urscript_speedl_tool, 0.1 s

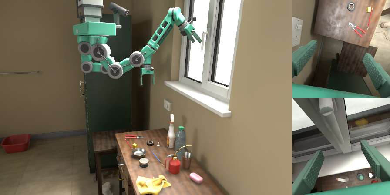R 351 13 1499, 71 67 22, 29 0 -96, 81. L 22 402 1857, 6 98 -20, -95 -1 -32, 104. Base. Camera 875, 1 28 96, 100 -3 0

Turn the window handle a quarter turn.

speedl(in_tool([0.014, -0.002, 0.126, 0.00, 0.00, 0.00]), a=5) # right
rq_move(123) # right
speedl(in_tool([0.000, 0.000, 0.000, 0.00, 0.00, 0.00]), a=5) # left
rq_move(0) # left
set_base([0.000, 0.000, 0.00])
